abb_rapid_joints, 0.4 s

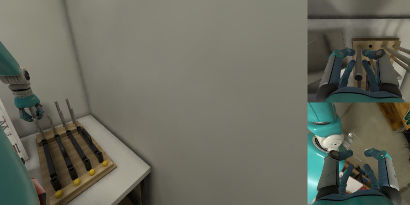R joints 145 65 -19 114 21 113 144, -81 -306 709, -1 -19 -98, -100 0 1, 40, tips 0 -27 123, 27 0 123, 0 27 123, -27 0 123. L joints 25 96 -107 53 -15 35 -29, 104 850 143, -1 17 -98, 71 69 12, 27, tips 0 20 123, 20 0 123, 0 -20 123, -20 0 123. Torso joints 607. Base. Head 43 23. Camera 143 63 437, 67 63 -39, 68 -73 0
T_ROB_R: MoveAbsJ [145.3,65.1,-18.5,114.0,21.2,112.6,144.0], vmax, fine, tool0;
T_ROB_R: g_MoveTo 40.2;
T_ROB_R: Set_thumb [0.0,-27.0,123.3];
T_ROB_R: Set_index [26.6,0.0,122.7];
T_ROB_R: Set_middle [0.0,26.6,122.7];
T_ROB_R: Set_ring [-26.6,0.0,122.7];
T_ROB_L: MoveAbsJ [25.3,96.1,-106.6,52.7,-15.4,35.4,-28.6], vmax, fine, tool0;
T_ROB_L: g_MoveTo 27.0;
T_ROB_L: Set_thumb [0.0,20.2,123.0];
T_ROB_L: Set_index [20.3,0.0,122.9];
T_ROB_L: Set_middle [0.0,-20.2,122.8];
T_ROB_L: Set_ring [-20.0,0.0,123.0];
Set_torso [606.9];
Set_base [0.0,0.0,0.0];
Set_head [42.9,23.0];

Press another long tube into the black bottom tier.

T_ROB_R: MoveAbsJ [145.4,65.0,-18.7,114.2,21.1,112.3,143.9], vmax, fine, tool0;
T_ROB_R: g_MoveTo 40.3;
T_ROB_R: Set_index [26.9,0.0,122.8];
T_ROB_R: Set_middle [0.0,26.9,122.8];
T_ROB_R: Set_ring [-26.9,0.0,122.8];
T_ROB_L: MoveAbsJ [24.1,90.6,-109.4,47.0,-8.7,35.2,-32.3], vmax, fine, tool0;
T_ROB_L: g_MoveTo 26.8;
T_ROB_L: Set_thumb [0.0,19.5,122.2];
T_ROB_L: Set_index [21.1,0.0,122.3];
T_ROB_L: Set_middle [0.0,-20.0,123.1];
T_ROB_L: Set_ring [-19.9,0.0,122.5];
Set_torso [607.9];
Set_head [42.8,23.0];
